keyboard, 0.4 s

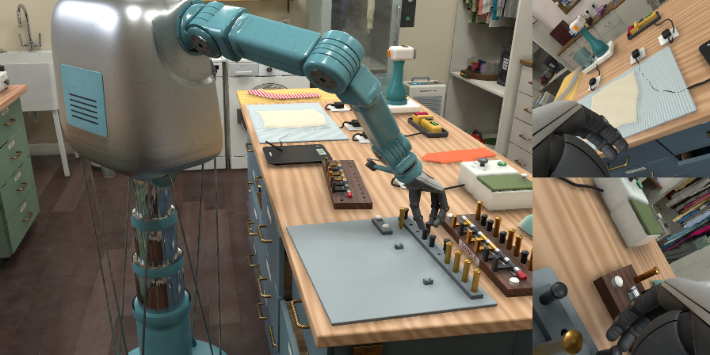R 385 587 1168, 8 98 -19, 93 0 38, 19, tips 15 30 125, 24 64 126, 6 64 125. L -232 409 1930, 0 100 0, -84 0 -54, 60, tips 15 -9 125, 21 -84 126, 4 -85 125. Base. Camera 632, 0 37 93, 100 0 0

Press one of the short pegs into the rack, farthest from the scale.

R> f4 s1 x17 thumb 0 7 0 index 0 -7 0 middle 0 -6 0
